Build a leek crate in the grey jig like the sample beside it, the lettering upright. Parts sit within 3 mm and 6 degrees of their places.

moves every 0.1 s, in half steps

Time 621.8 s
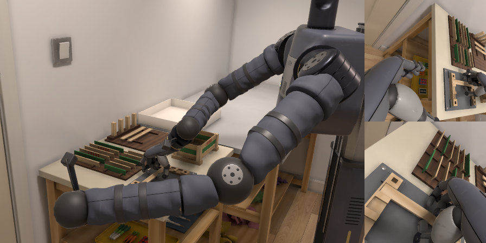C520 R482652528497600500411497546015t517525607i517568608m506543570r490540561l479540555e536598592 L458628456559526577576451458096t515512623i521394624m504394625r487393622l472396602e527592415

R493468525r500500502
R486468558m500500503r500500502l500499504
R478476590r500500502l500500502
R476484609501502497500m500500501r500500502l500500501e522468580
R475486613r500500502e526464578
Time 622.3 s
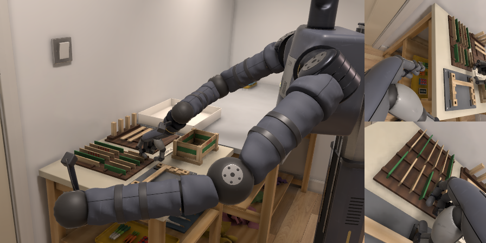C520 R477646549498600500412498547016t517525607i517568608m506543574r490540565l478539559e539592606 L458628456559526577576451458096t515512623i521394624m504394625r487393622l472396602e527592415

R475488612r500500502e533466575
R473490612e536468567
R474492614e535468561
R474494614499500498500e535468555
R473496612e533470547
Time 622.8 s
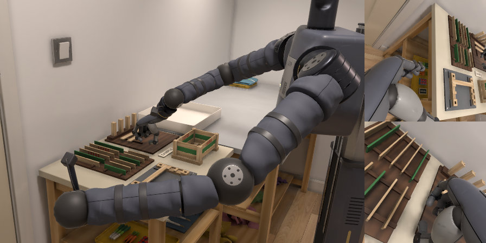C520 R470643580499600500412499547016t517525607i517568608m506543574r490540566l478539559e549583623 L458628456559526577576451458096t515512623i521394624m504394625r487393622l472396602e527592415

R473496612500502500500e533472540
R475498612e528474534
R475498612
R476500604499500498500
R479502592
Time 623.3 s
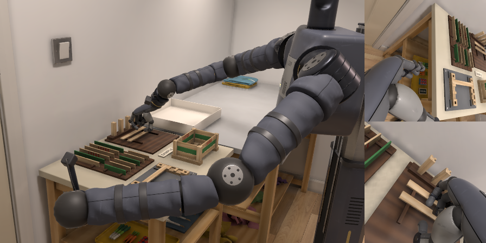C520 R463643609500600499412501547016t517525607i517568608m506543574r490540566l478539559e556577632 L458628456559526577576451458096t515512623i521394624m504394625r487393622l472396602e527592415

R485506570502502499500
R490508548
R495506524
hold
hold
hold
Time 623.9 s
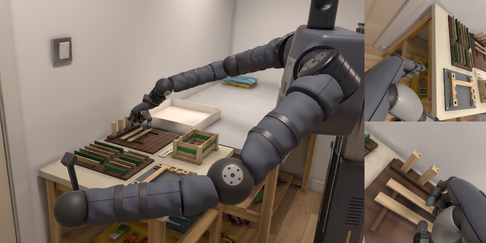C520 R461645618500600500412500548016t517525607i517568608m506543574r490540566l478539559e557576633 L458628456559526577576451458096t515512623i521394624m504394625r487393622l472396602e527592415

hold
R502518499
R502534499
R501536497
R502528499
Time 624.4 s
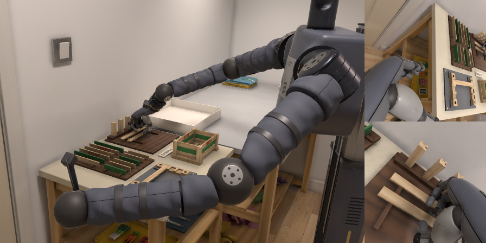C520 R462651617500600500412500548016t517525607i517568608m506543574r490540566l478539559e557579632 L458628456559526577576451458096t515512623i521394624m504394625r487393622l472396602e527592415

R500518500
R500510500
hold
R500506500500500500500
hold
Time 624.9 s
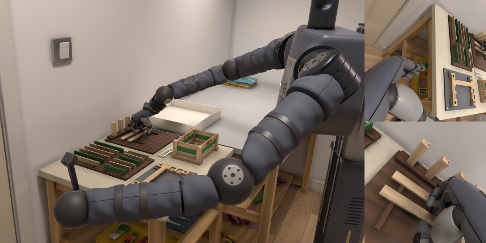C520 R461652618499600500412499548015t517525607i517567607m506543574r490540566l478539559e556580631 L459628456559526577576451458096t515512623i521394624m504394625r487393622l472396602e527592415

R502504499
hold
Rt501504500i500497501
Rt501505500i501496501
Ri501495501
Rt500503500i500495500
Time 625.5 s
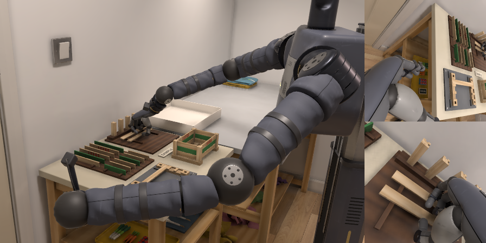C520 R461652617499600500412499548009t518529607i518564608m506543574r490540566l478539559e556580631 L459628456559526577576451458096t515512623i521394624m504394625r487393622l472396602e527592415

Ri500495500
Rt500502500i500495500
Rt500502499i501495500
Rt500499499i500499499
Rt500502498i500498498m500500499r500500499l500500499
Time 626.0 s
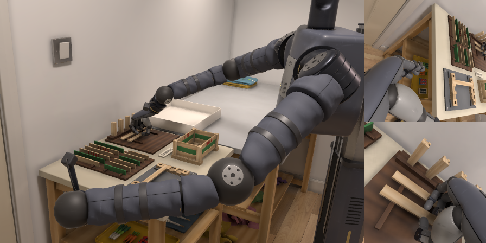C520 R461652617499600500412499548006t517531607i518559608m506543574r490540566l478539559e556580631 L459628456559526577576451458096t515512623i521394624m504394625r487393622l472396602e527592415

Rt501504497i501496497m500500497r500500497l501500497
R502500499t501504498
R503486492t500504498i501495498m500500497r500500497
R507472477501500502500m500500497r500500497l501500498e501486508
R516468441502500504500m500500497l501500498e500490504
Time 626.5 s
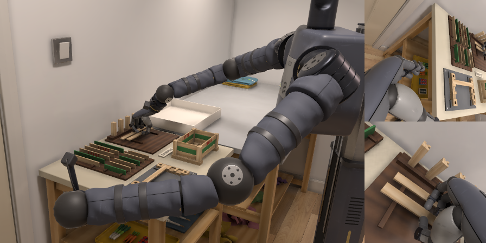C520 R462650615499600501412499548005t518532607i518560608m506543570r490540562l479539556e557579632 L458628456559526577576451458096t515512623i521394624m504394625r487393622l472396602e527592415

R526474406504500505500m500500497r500500497l500500498e496504495
R534480387505500507500m500500497r500500497l500500498
R534486383507500506500
R534490383506500504500m500500497r500501497l500501498
R534494383504500505500e469528459
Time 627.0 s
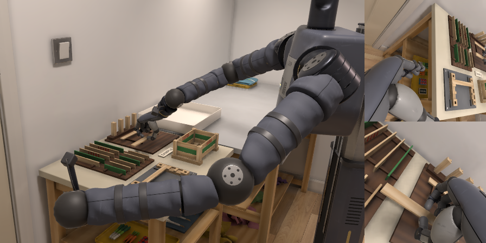C520 R470645586494600506413492548005t518532607i518560608m506543566r490540558l479540553e553583627 L458628456559526577576451458096t515512623i521394624m504394625r487393622l472396602e527592415

R534496383505500507500e464530452
R534498383505498507500m500501498r500501499l500501499e462534442
R534502383506498504500e461538432
R534506383506500504500e461540421
R536508382505500507500m500501499r499501499l500501499e464540413
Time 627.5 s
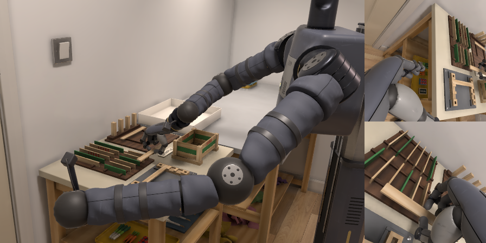C520 R479645555488599511413485547006t518532607i518560608m506544563r490541557l478541552e543593610 L458628456559526577576451458096t515512623i521394624m504394625r487393622l472396602e527592415

R535508384505500507500e469536409
R532510392505500507500e475532408
R527512403504500505500e481528412
R521516428503500503500e490522432
R515518454
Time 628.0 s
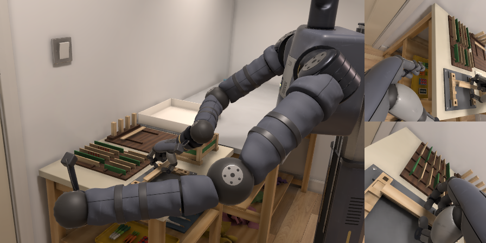C520 R487647528483597515414478546006t518532607i518560608m506545562r490542556l478542551e537601587 L458628456559526577576451458096t515512623i521394624m504394625r487393622l472396602e527592415

R506512480
R502502495
hold
hold
R500508500503496501500
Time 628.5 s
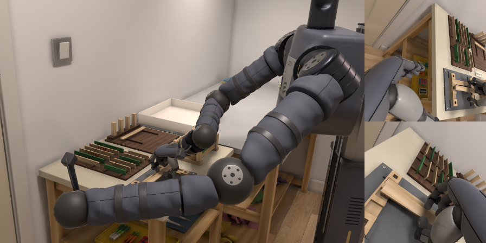C520 R488649525483597515414478546006t518532607i518560608m506545562r490542556l478542551e538602585 L458628456559526577576451458096t515512623i521394624m504394625r487393622l472396602e527592415

R500514500503492501500
R497512499498494501500
R497506497496498502500
R498506496493500503500
R501506497491500504500
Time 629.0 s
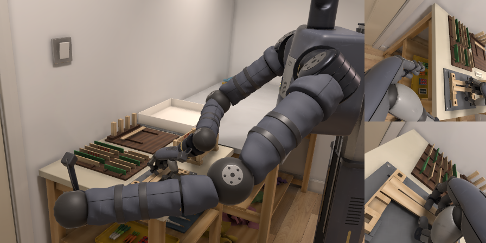C520 R487652525481597513413477543006t518532607i518560608m506545562r490542556l478542551e538603586 L458628456559526577576451458096t515512623i521394624m504394625r487393622l472396602e527592415

R504504500
R504502498496500495500
R502502499494500487500
R498502501491500480500
R499502503490500482500
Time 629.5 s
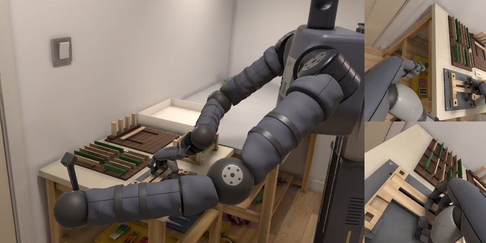C520 R488652524488599506412487545006t518532606i518561608m506545562r490542556l478542551e539603587 L458628456559526577576451458096t515512623i521394624m504394625r487393622l472396602e527592415

R499502503493500490500
R501502502498500495500
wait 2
Rt499502499i501495498r500501500
R500500500t499501499i500498499
Rt500499500i500501500r500499500
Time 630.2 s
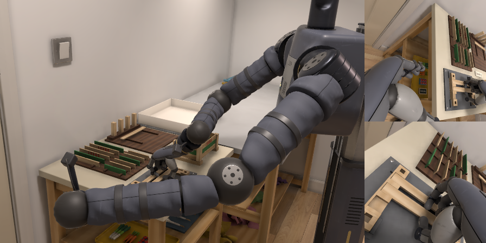C520 R488653524494600503411493545006t518532607i518560608m506545562r490542556l478542551e539603588 L458628456559526577576451458096t515512623i521394624m504394625r487393622l472396602e527592415

Rt500497500i500502500r500499500
Rt500496501i500504500
Rt500495500i499505500
Ri499508500m500499505r500499502l500498504
Rt499498499m500498507r500499506l500499503
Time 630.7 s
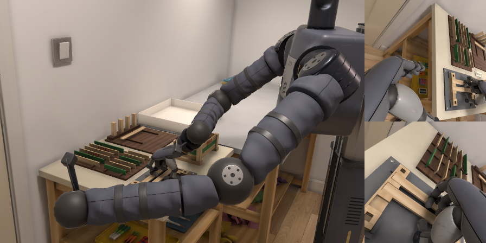C520 R488653524494600503411493545013t518526607i518565607m506545563r490541556l478542551e539603588 L458628456559526577576451458096t515512623i521394624m504394625r487393622l472396602e527592415

Ri499507501m500499508r500499505l501498506
Ri499505501m500500506l501500503
R499498503m500500505r500501504l500500503
R496484511l500500502e492488512
R493470525i499501500e491480524
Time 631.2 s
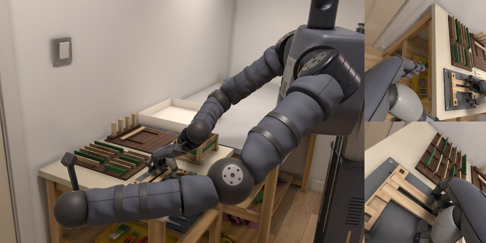C520 R488651525494600504411493545017t517526606i517571608m506543574r490541564l478540557e539602589 L458628456559526577576451458096t515512623i521394624m504394625r487393622l472396602e527592415

R482468554i500498500r500500502e501476548
R471472585499502498500i500497500l500500501e511472570
R468476601r500499501e517468580
R465478605499500498500i500498500e522466580
R463480606499500498500l501499501e524464575
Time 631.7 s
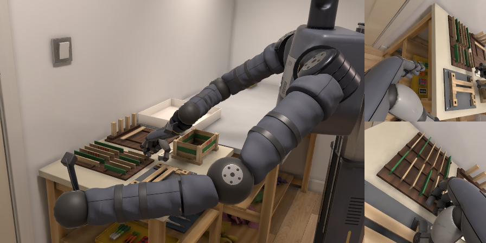C520 R481644547495600503411494546015t517526606i517569608m506543574r490540566l478540559e542594607 L458628456559526577576451458096t515512623i521394624m504394625r487393622l472396602e527592415

R465482605e528464569
R466484607499502498500e530464563
R464484607e529464557
R464484607499502498500e529466551
R464486607e528468544
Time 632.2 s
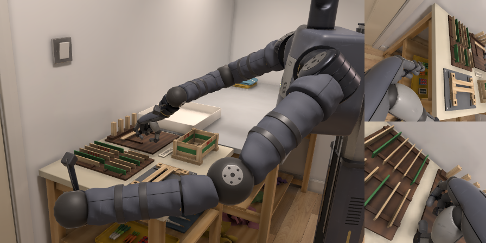C520 R471639576497600502412496547015t517526606i517568608m506543574r490540566l479539560e549584623 L458628456559526577576451458096t515512623i521394624m504394625r487393622l472396602e527592415

R463486606499500498500e525468537
R465486605499500498500e523470532
R464486607497502499500e518474527
R464490607e513478520
R464492607499502498500e508480514
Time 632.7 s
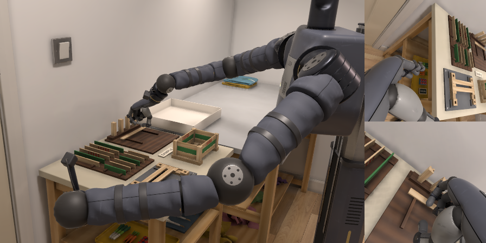C520 R461636605499600501412499548015t517526606i517568608m506543574r490540566l479539560e555577631 L458628456559526577576451458096t515512623i521394624m504394625r487393622l472396602e527592415

R466496602e501484508
R473514584
R480530559500500500500
R489540531
R498538510
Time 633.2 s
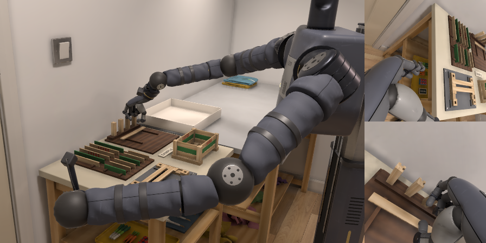C520 R455641624500600500412500548015t517526606i517568608m506543574r490540566l479539560e554576631 L458628456559526577576451458096t515512623i521394624m504394625r487393622l472396602e527592415

R502524499
R501508497
hold
hold
R501518497
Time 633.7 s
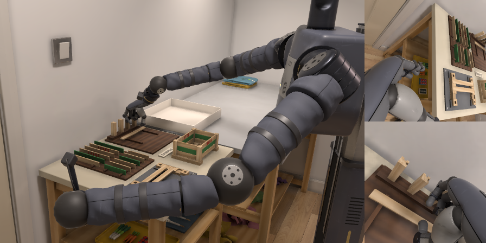C520 R455644624500600500412499548015t517526606i517568608m506543574r490540566l479539560e554578630 L458628456559526577576451458096t515512623i521394624m504394625r487393622l472396602e527592415

R501532497499502498500
R502534499
R501526502
R500518500
R500512500
